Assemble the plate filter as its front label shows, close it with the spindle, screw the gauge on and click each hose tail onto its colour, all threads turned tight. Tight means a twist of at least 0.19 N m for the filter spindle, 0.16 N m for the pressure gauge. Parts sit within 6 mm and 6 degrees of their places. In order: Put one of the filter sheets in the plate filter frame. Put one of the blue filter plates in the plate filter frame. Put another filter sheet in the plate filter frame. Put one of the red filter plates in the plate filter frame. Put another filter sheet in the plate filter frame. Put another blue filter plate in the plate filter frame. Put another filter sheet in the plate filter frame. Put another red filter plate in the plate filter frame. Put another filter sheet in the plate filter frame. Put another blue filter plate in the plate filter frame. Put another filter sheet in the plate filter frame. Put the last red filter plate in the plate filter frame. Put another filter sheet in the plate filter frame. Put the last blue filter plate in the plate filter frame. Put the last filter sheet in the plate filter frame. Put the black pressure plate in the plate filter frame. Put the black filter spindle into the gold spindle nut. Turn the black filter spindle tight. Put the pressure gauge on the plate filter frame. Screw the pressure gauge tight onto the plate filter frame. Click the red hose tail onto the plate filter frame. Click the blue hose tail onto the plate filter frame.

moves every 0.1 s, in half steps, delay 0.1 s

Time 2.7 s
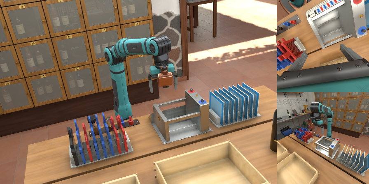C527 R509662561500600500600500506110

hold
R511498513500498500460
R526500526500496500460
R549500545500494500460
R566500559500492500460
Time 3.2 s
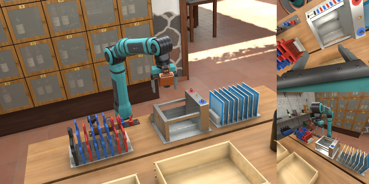C527 R511663562500600500600500508086

R580500571500490500460
R587500577500488498473
R590502581500488498500
R588500580500488498500
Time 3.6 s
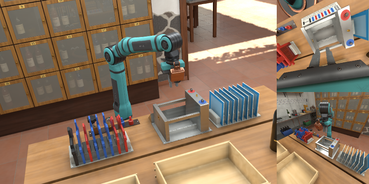C527 R525663573499600500599501513020

R589500580500488498500
R588500578500488498500
R585500575500488498500
R577500569500490500500
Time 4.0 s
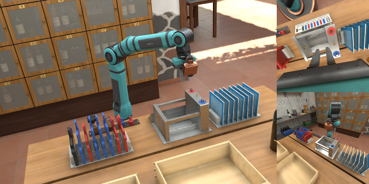C527 R541664587500600500598500521020

R561500555500492498500
R542500539
R521498522501498498500
hold
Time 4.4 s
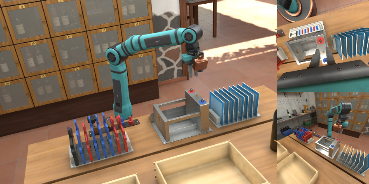C527 R553664597500600500597500526020

hold
R498498501
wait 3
R497496503
R495494505
hold
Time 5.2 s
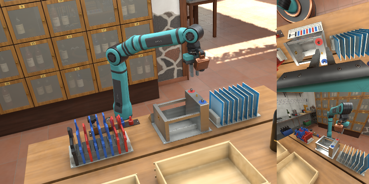C527 R554664598500600500597500526020

hold
hold
R512504493
R527512483
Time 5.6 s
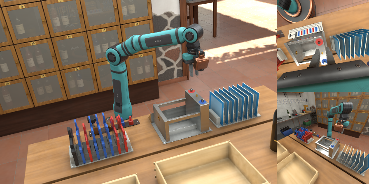C527 R554664599500600500597500526020

R552522468
R569530459
R584536450
R589540447
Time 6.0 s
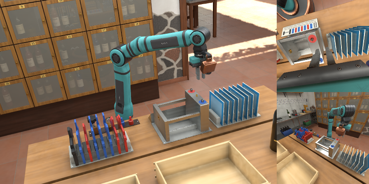C527 R564668593500600500597500526020

R581548451
R567560460
R542574476
R520580487
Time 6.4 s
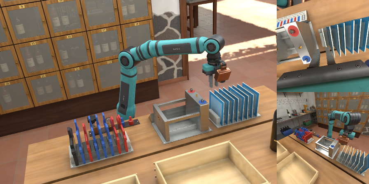C527 R578678584500600500597500526020

R505574497
R500562500
R498550501
R498540501
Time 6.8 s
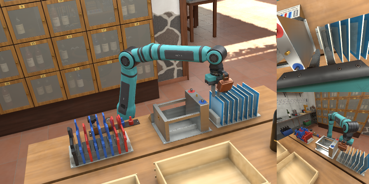C527 R580692583500600500597500526020

R498524501
hold
hold
hold
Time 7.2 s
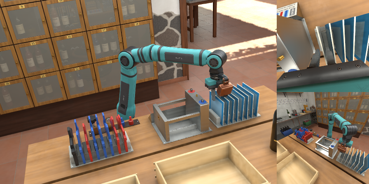C527 R580696583500600500597500526020

R497496503500500500480
hold
hold
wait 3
R498494501
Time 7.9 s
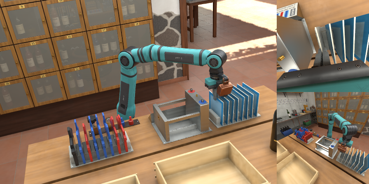C527 R580696583500600500597500526002

R498478501
R498456501
R498422501
R498396501
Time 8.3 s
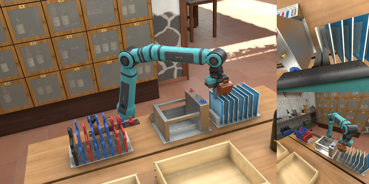C527 R580693583500600500597500526002

R498378501
R497372503
R497370505498500499500
R492370506499500498500
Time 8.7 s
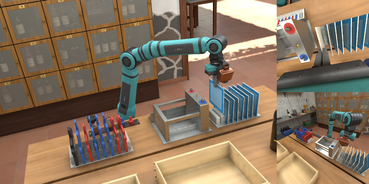C527 R580674583500600500597500526002

R484380506497500495500
R470396504497500495500
R442422499
R415446494
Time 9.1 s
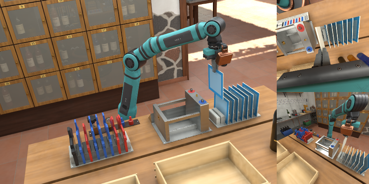C527 R578655583502600498597499526002

R390472485
R377488481501500502500
R371496480
R370498482501500504500
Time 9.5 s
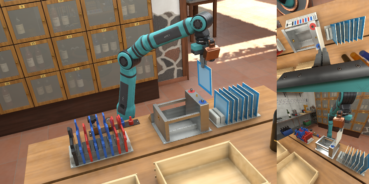C527 R563646581503600498596498526002

R380500482501500504500
R396504487501500504500
R428520491501500504500
R461538498498500506500
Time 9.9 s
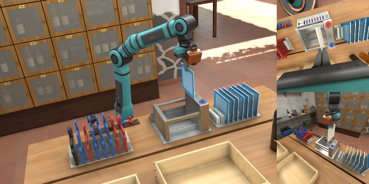C527 R539646577501600500597499526002

R498560506498500508500
R522572510498500508500
R530568512498500508500
R525552509
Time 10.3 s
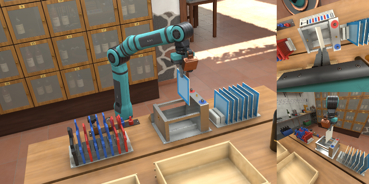C527 R536656577496600499596504526002

R513528506
hold
R499498504
hold
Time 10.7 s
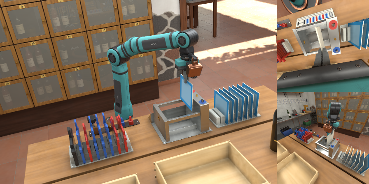C527 R540663578494600498596506526002

hold
R501512504
R505530505
R505552505499498502500
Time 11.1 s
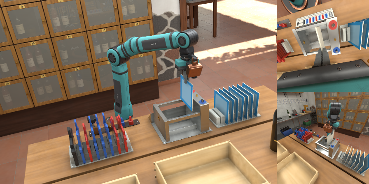C527 R540664579494600498596506526002

R503564505
R499580502
R498588501
R498580501
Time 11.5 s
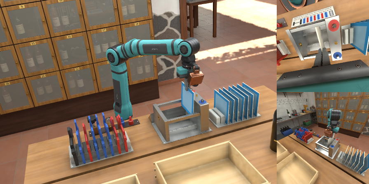C527 R541677579493600498596507527002

R497564503
R497544503
R497530503
R498516501
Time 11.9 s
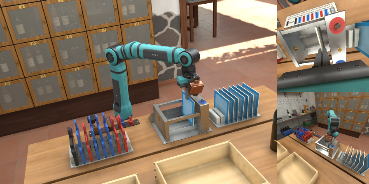C527 R541689579493600498596507527002

hold
hold
hold
R498496501500500500518
hold
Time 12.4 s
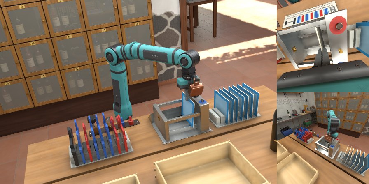C527 R541690579494600498596507527002

hold
hold
R499494504
R499478504499500496500
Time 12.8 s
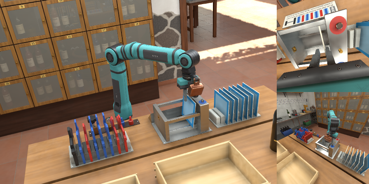C527 R541690579493600498596507527020

R499456502502500494500
R496428501502500492500
R492416500502500492500
R472424496502500492500
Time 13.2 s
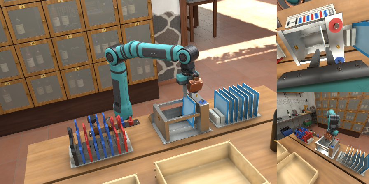C527 R541682579497600499596503527020

R447444489
R415468478
R391484472
R376492470
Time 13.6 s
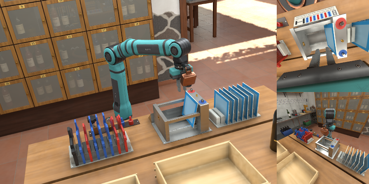C527 R531673576500600500596500527020

R370494468
R370494466
R368494466
R368494466
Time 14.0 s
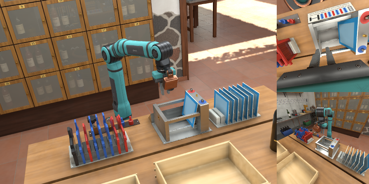C527 R511672571500600500596500527020

R368494466
R370494466
R370496466
R370494466
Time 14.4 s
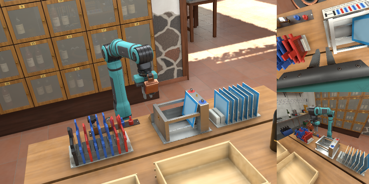C527 R488672564500600500596500527020

R370494466
R371494464
R370494466
R374494467
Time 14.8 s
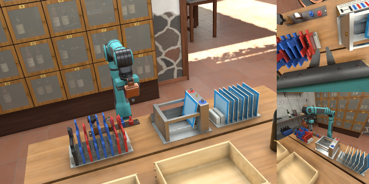C527 R465671558500600500596500527020

R384494470
R407496476
R433498481
R463498492
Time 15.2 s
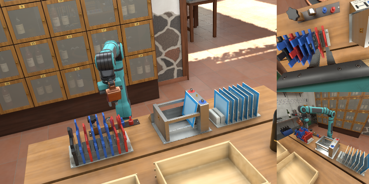C527 R443670552500600500596500527020

hold
hold
R501498502500500500500
hold
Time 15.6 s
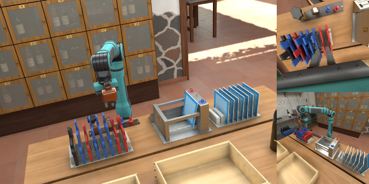C527 R440670551500600500596500527020

R498498501
R485500508
R469504514
R452512524
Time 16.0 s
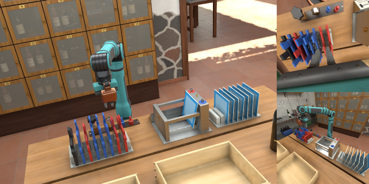C527 R439671551500600500596500527020

R443524526
R452546524
R467564516
R483572510
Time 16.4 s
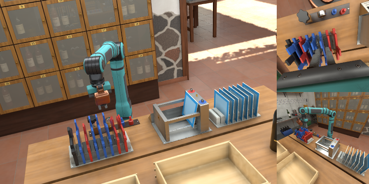C527 R430676555500600500596500527020

R495568505
R499556502
R501542502
R499522502
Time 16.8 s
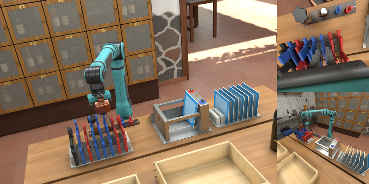C527 R428688556500600500596500527020

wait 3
R501498502
hold
R503498503
R503498503
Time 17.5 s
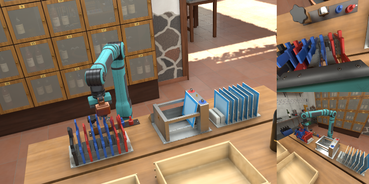C527 R428691556500600500596500527020

hold
hold
hold
R501498502500500500480
hold
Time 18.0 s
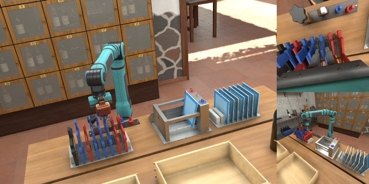C527 R429691556500600500596500527020

hold
hold
R499486502
R499466502
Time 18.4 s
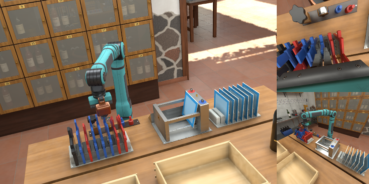C527 R429691556500600500596500527008

R499436502
R501404502
R501380502
R502366501
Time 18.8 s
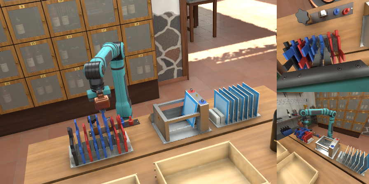C527 R429681556500600501596500527008

R500364500
R500362500498500499500
R503370503496500501500
R511384505494500500500
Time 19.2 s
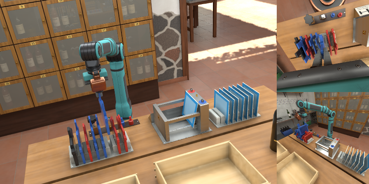C527 R429655556500600500596500527008

R532412513494500500500
R559444520
R589472531
R612490539
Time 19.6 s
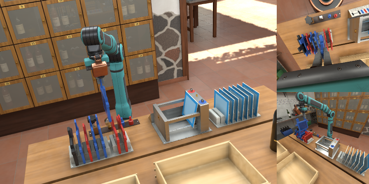C527 R436640558500600497596501527008

R625502545
R628508546
R628510548501500498500
R628512548
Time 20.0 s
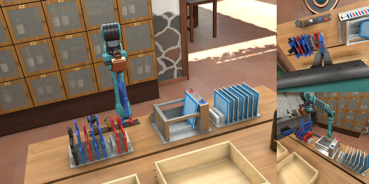C527 R454641564499600497596502527008

R627514550
R627516550501500498500
R625516551502500499500
R625516549
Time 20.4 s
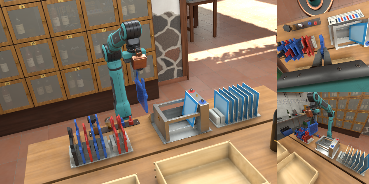C527 R480644574499600498596501527008

R626518548
R626520548502500499500
R626524546
R626528541
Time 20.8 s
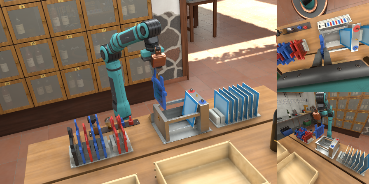C527 R502647582499600500596501527008

R624532539
R619534535
R603530531
R579522522
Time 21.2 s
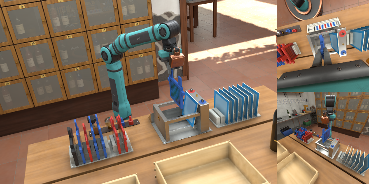C527 R524653589499600500596501527008

R550514514
hold
hold
hold
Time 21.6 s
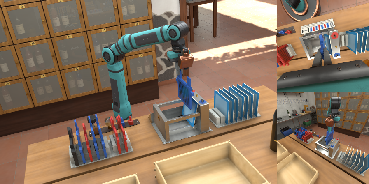C527 R533656591499600500596501527008

hold
hold
hold
R496496501
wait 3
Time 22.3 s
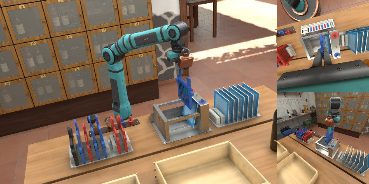C527 R533656591499600500596500527008

R495514503499502498500
R495534503
R495560503
R497574503
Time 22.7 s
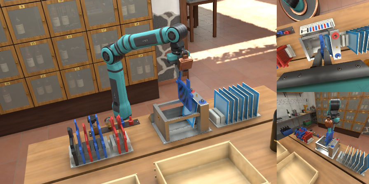C527 R533659591500600500596500526008

R498592501
R497598503
R501588504
R507568506
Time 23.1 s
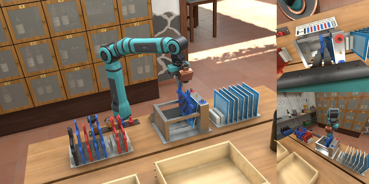C527 R533675591500600500596500526008

R519538507
R528518510
R536502512
R534498511
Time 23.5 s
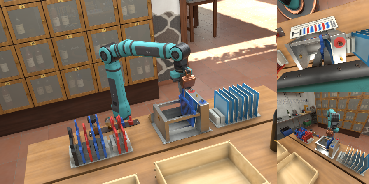C527 R536684592500600500597500526008

R523496508
hold
hold
hold
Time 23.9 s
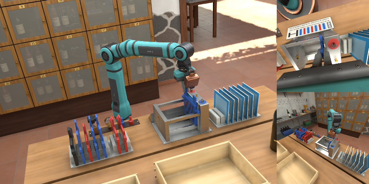C527 R540684593500600500596500526008

R499498502500500500512
hold
hold
hold
R497494503
